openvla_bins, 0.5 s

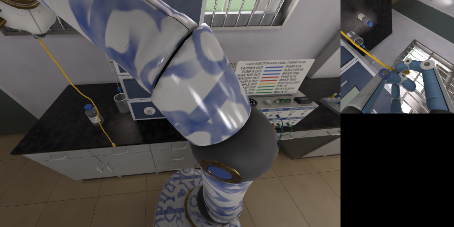R -337 -205 290, -67 -10 74, -36 -82 -44, 13, tips 0 28 103, 8 0 127, -8 0 127. Base. Head -5 47. Camera 747, 0 -68 -73

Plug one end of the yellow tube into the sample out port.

131 126 117 127 127 127 22 128 128 128 128 128 128 128 128 128 128 128 128 128 128
